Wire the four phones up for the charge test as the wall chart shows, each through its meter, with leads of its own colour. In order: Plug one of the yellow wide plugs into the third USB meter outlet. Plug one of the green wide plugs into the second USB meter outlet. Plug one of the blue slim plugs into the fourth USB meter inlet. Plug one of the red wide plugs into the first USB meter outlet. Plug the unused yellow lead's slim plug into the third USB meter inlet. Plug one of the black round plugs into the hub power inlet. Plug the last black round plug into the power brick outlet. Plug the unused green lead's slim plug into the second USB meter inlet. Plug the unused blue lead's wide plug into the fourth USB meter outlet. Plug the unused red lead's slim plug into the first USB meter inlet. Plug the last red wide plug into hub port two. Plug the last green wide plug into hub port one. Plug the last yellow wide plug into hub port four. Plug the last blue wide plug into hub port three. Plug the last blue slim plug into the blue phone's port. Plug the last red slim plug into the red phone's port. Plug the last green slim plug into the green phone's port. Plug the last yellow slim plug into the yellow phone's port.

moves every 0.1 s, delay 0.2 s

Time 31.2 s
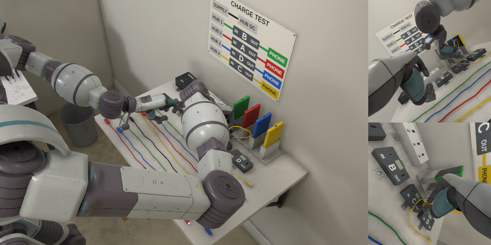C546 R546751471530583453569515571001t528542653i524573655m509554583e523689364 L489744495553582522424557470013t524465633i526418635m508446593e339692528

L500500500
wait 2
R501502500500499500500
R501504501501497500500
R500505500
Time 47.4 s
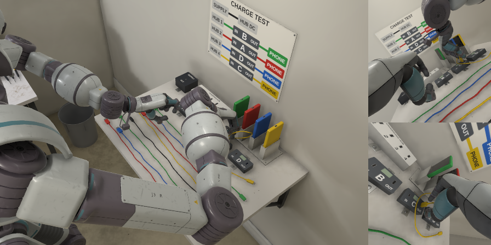C546 R546752470522592469581500559014t521534653i523582655m509554593e521695355 L489744495553582522424557470013t524465633i526418635m508446593e339692528

Rt500501500
hold
hold
hold
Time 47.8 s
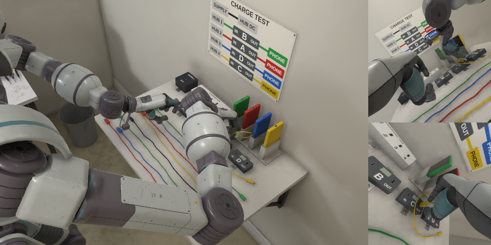C546 R547752469523592469580500560010t521537653i523579655m508554593e521694355 L489744495553582522424557470013t524465633i526418635m508446593e339692528

hold
Rm501500499
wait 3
Rt501508499i503492498
hold
Rt501508499i502492498
Rt501508499i502492497
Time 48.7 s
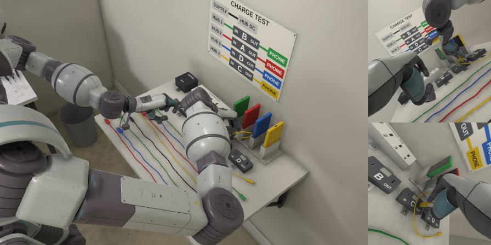C546 R547752469523592470580500560001t522543653i526573654m509554592e521694355 L489744495553582522424557470013t524465633i526418635m508446593e339692528

Rt501508499i502492497
R500500500t502507499i502492497
Rt502508498
Rt503509498
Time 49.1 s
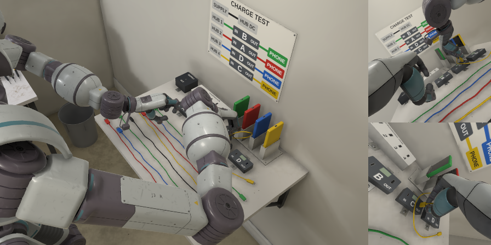C546 R547752469523592470580500560000t523548652i527569652m509554592e521694355 L489744495553582522424557470013t524465633i526418635m508446593e339692528

Ri501492497
Rt503508498
Ri501492497
hold
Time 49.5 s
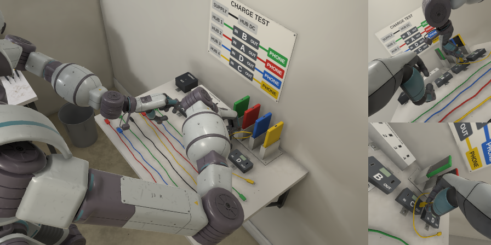C546 R547752469523592470580500560000t523549653i528569653m509554592e521694355 L489744495553582522424557470013t524465633i526418635m508446593e339692528

hold
R498502500
R497503500
R497504500500501500500
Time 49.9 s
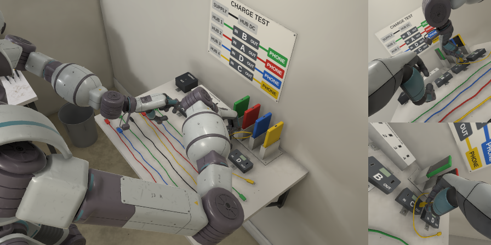C546 R547752469523592470580500560000t524549653i529569653m509554592e521694355 L489744495553582522424557470013t524465633i526418635m508446593e339692528

R497506500
R497507499t502507498i501492497
R498509499
R499509499
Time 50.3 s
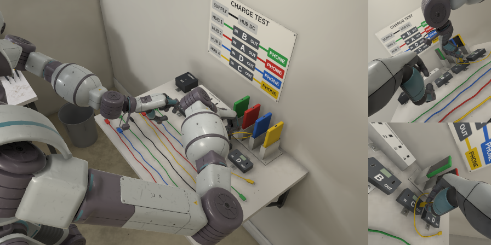C546 R546752469523593470581499559000t524550653i529569652m509554592e521695355 L489744495553582522424557470013t524465633i526418635m508446593e339692528

R499510499t501507498i500494498
hold
hold
hold
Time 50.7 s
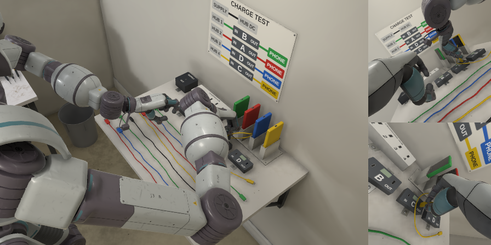C546 R546752469523593470581498559000t524550653i530569652m509554592e521695355 L489744495553582522424557470013t524465633i526418635m508446593e339692528

R499510498
hold
hold
R499507499t497487501i494509503m499500501
R500504500t497481500i493515503e502497500
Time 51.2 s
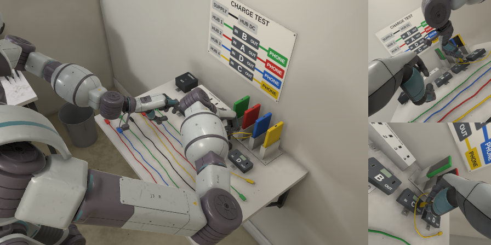C546 R546752469523593470581498559000t524550653i530569652m509554592e521695355 L488744495553582522424557470013t524465633i526418635m508446593e339692528

R500503500t497476500i492521503
Rt500487500i492520501
R501498500t501496500i498506499
Rt501502500i500498499
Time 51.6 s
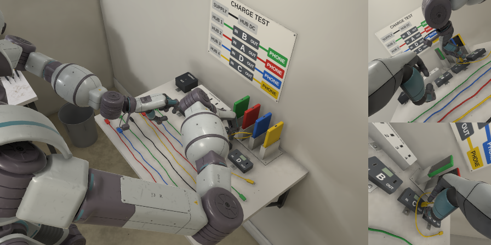C546 R546753469523593470581500559016t521533653i523583655m508554593e521695355 L489744495553582522424557470013t524465633i526418635m508446593e339692528

Ri501495499
Ri500497500
R500501500i500498500
R499499500
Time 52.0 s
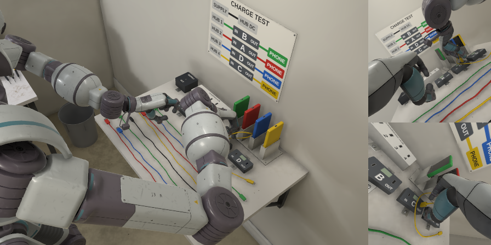C546 R546752469523592469581500559021t521529653i522588655m508554593e521694355 L489744495553582522424557470013t524465633i526418635m508446593e339692528

R497492502
R495484505
R492472508
R488463509
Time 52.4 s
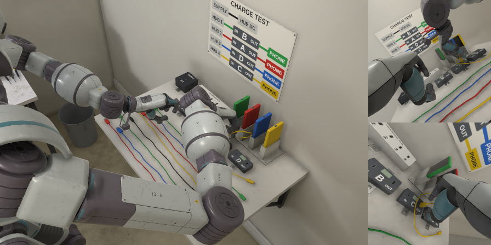C546 R545750470523592469581500559021t522530653i522587655m508554593e522694355 L489744495553582522424557470013t524465633i526418635m508446593e339692528

R484457506e507486510
R480458501501500501500e507486505
R479468492505500504500
R479481484510500508500
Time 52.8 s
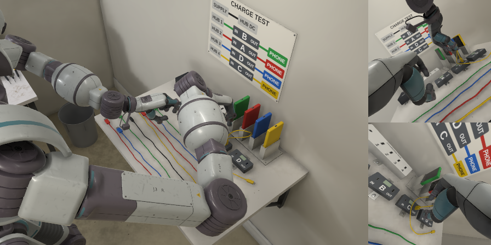C546 R540735473523593470581499559021t522530653i522587655m508554593e523690359 L489744495553582522424557470013t524465633i526418635m508446593e339692528

R478493476513500511500
R477498472515500512500
R476500471515500512500e495511447
R478501473513500511500e494508450
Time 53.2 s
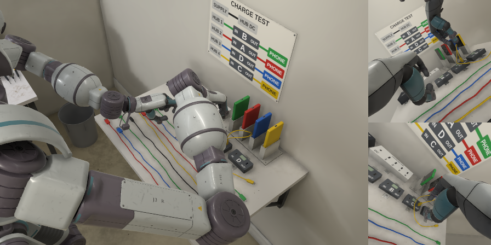C546 R530728467513598484580499559021t521530653i522587655m508554593e524691350 L489744495553582521424557470013t524465633i526418635m508446593e339692528

R486501483508500507500e495504468
R494501493e497502487
Re500500498
hold
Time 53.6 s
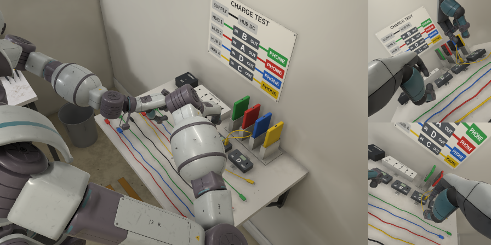C546 R522727458501600500580499560021t521530653i522587655m508554593e522694331 L489744495553582522424557470013t524465633i526418635m508446593e339692528

hold
hold
hold
hold
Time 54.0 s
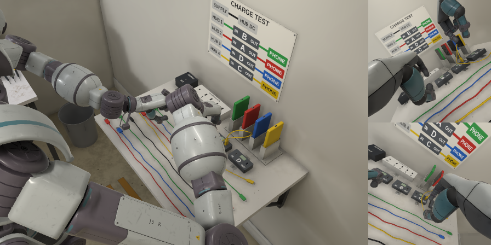C546 R523728459501600500580500560021t521530653i522587655m508554593e522694331 L489744495553582522424557470013t524465633i526418635m508446593e339692528

R491502512506501505500i500498500 L495487511498498504500i500502500
R482504523513501510500t500503500i501495500 L489474523495496508500
R477504529516501512500 L484465533493494512500t500497499i500504499m500500498
R477504529516501512500t500504500e486519502 L480470537493494514500t500501500i500501500m500500501e489455519
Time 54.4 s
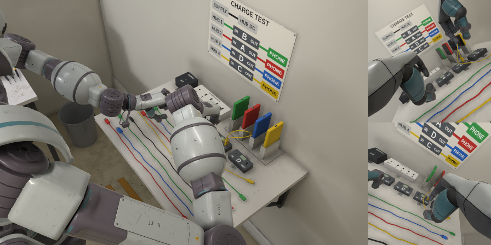C546 R519728464494600508581500559019t521530653i523585655m508554593e520697331 L487739499548585521422553466012t524465633i526419635m508446593e337687530

R477504530516501513500i500497499m500500499e486520503 L478482542493494514500t500498500i500503499m500500499e487457516
R478505530517501513500t500499500i499500500m501500500e483522502 L477498544492493514500t500500501i500499501m500500501e486465511
R477506530517501513500t500499500i500499500e480525502 L479519541492493515500i500499500
R477505531517501513500t500505499i500495499m500500498e479525503 L483531535492494514500
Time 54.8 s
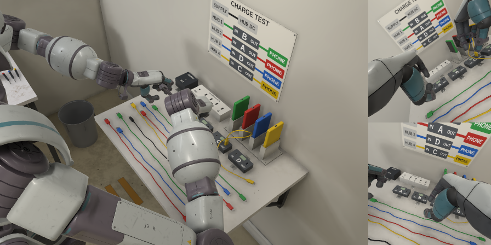C546 R510729475479594526581502558014t522534653i523581654m508554593e516703333 L478732513532593516418536456010t524464633i526422635m508446592e334673536

R477507530517502513500t500500501i500501500m499500500e477526504 L485541531492494514500
R477508530517502513500t500500501 L486544528493494514500
R477508530517501512500 L489539525494494512500
R477509530517501512500 L491533520495495510500
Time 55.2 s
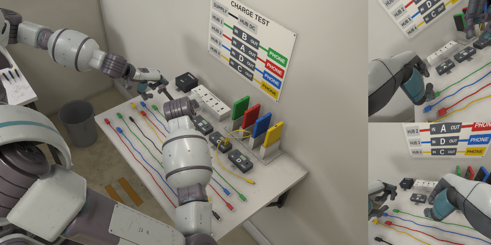C546 R499731488464581547582503558012t522534653i523580654m508554592e508713335 L470745527512599506417514445010t524464633i526420635m508446593e332668537

R477511530516501512500 L494520512
R480510527515502512500
R487506517510501507500
R494504505505501503500
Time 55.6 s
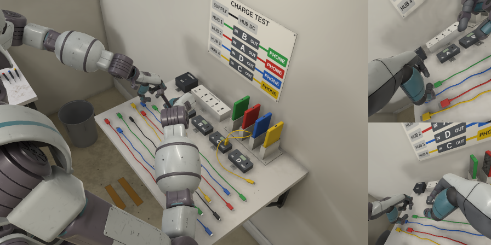C546 R489734503451559564581505558014t522534654i523582655m508554593e493726339 L467757534501600501420501440011t524464633i526420635m508446593e335670537

R500500500 L500500499500500501500
hold
L500500500500500500500
hold
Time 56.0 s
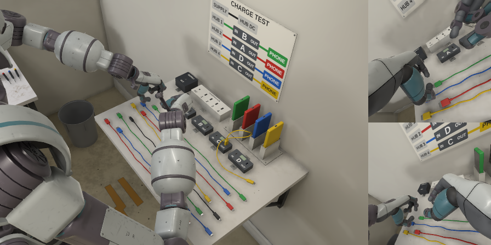C546 R487735504450555567582505557014t522534654i523582655m508554593e491728339 L466756533500600501420501440011t524464633i526420635m508446593e335670537

hold
hold
R497507504e500500503 L501511500
R494514508e497502507 L501522500
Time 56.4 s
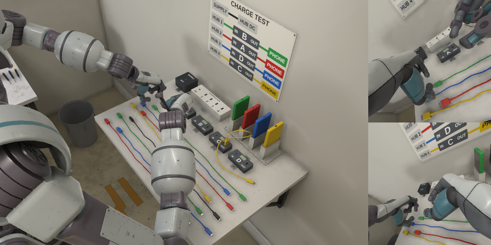C546 R487735504450555567582505557014t522534654i523582655m508554593e490728339 L466756534501600501420501440011t524464633i526420635m508446593e335670537

R492519511499500500500e493505509 L500527500
R493516510e492506509 L500522501500500500500
R496509506e494503505 L500516500
R499504501500500499500e497501502 L500512499
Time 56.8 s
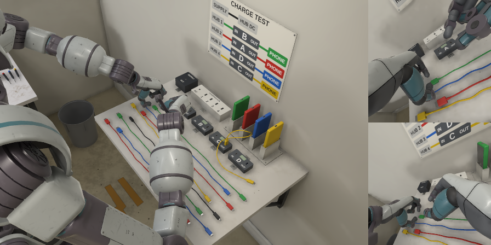C546 R485740508450555567582505557014t522534654i523582655m508554593e489729342 L467764534500600501420501441011t524464633i526420635m508446593e336673537

Re499500500
R500501499 L500503499
hold
hold
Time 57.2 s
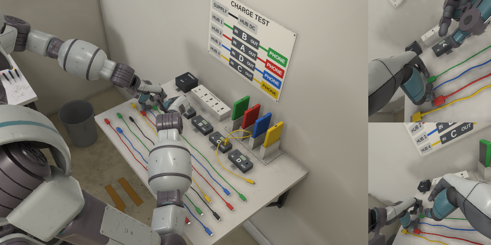C546 R484742508450556567582505558014t522534654i523582655m508554593e488730343 L467768533500600501420501441011t524464633i526420635m508446593e337675536

hold
hold
Lt500498500i500501500
Lt500495500i500505501
hold
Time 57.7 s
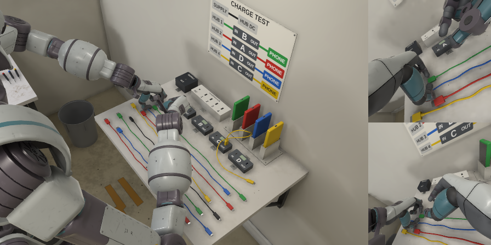C546 R484742508450556567582504557014t522534654i523582655m508554593e488730343 L467768534501600501420501441010t524464633i526420635m508446593e337675536

Li501505500
Lt500498500i501506500
Lt500498500i501506500
Lt500501499i500502499
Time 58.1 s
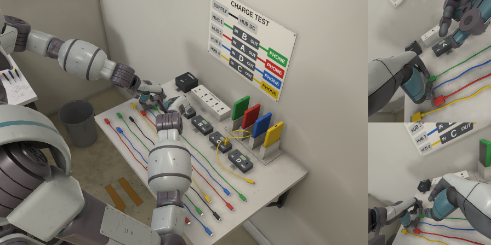C546 R484742508450556567582504557014t522534654i523582655m508554593e488730343 L467768534501600501420501441003t524459634i527426636m508446593e337675536

Lt500497498i500503497m500500497
Lt501493496i501506495m500501496
Lm500500496
L500499500t501491497i501508497m500500496
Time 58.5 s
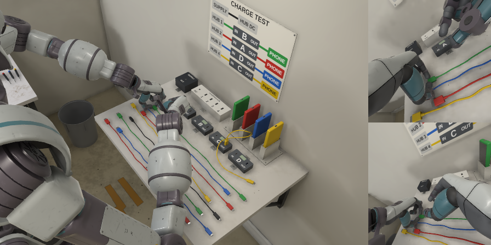C546 R484742508450556567582505557014t522534654i523582655m508554593e488730343 L467768534500600501420501441002t524460633i527428635m508446591e337675536

L500495499m500500496
L500491499499500500500m500500496
L501491499494500496500i502508496m500500496
R498502502 L501493500490500493500
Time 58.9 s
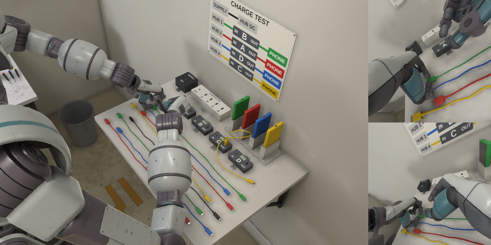C546 R484742508450556567582505557014t522534654i523582655m508554593e488730343 L467767533501600501420501440001t524459633i527428636m509446586e337675536

R492514510 L500494500487500491500m500500496
R485527520 L500494499486501490500e486489501
R482532523 L500495500486500490500
R485527520500500500500 L501495500487500490500m500498498
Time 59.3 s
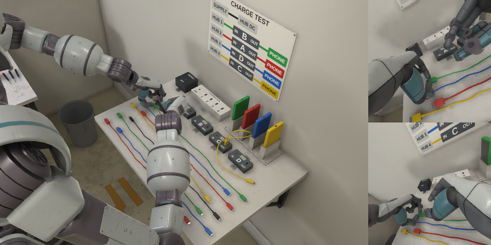C546 R482747512450556566582505558014t522534654i523582655m508554593e484732346 L467764532511598485419500441001t524458633i528428636m509446580e332671536

R491516511 L500497499491500494500
hold
L501499500499500499500
hold
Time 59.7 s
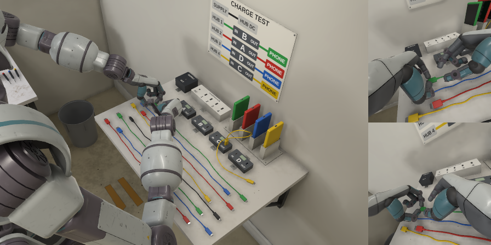C546 R477755518450555566581505558014t522534654i523582655m508554593e480735351 L468762532520594473419500441002t524458633i528428636m509444578e329670536

hold
R500500501 L500500500
hold
hold
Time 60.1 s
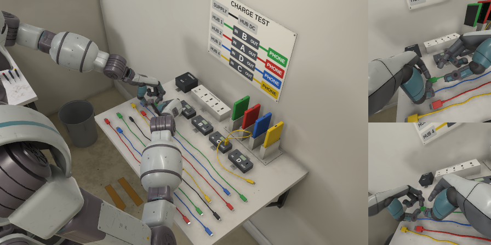C546 R477755517450556566582505558014t522534654i523582655m508554593e479735351 L468762532521594472419500441002t524458633i528428636m509444578e329669536

R493506503501505497500
R487512507502509493500
R482515509502508494500
R488510511
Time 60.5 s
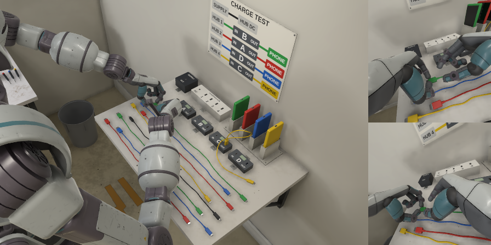C546 R476756518454556569584502555014t522534654i523582655m508554593e477736352 L468762531521594472419500441002t524458633i528428636m509444578e329669536

R493508510
R497508507
R498504504
hold
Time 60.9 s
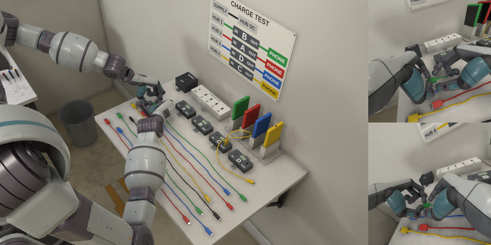C546 R472761523460557572586498550014t522534654i523582655m508554593e462742356 L468762532521594472419500441002t524458633i528428636m509444578e329669536

hold
hold
hold
hold
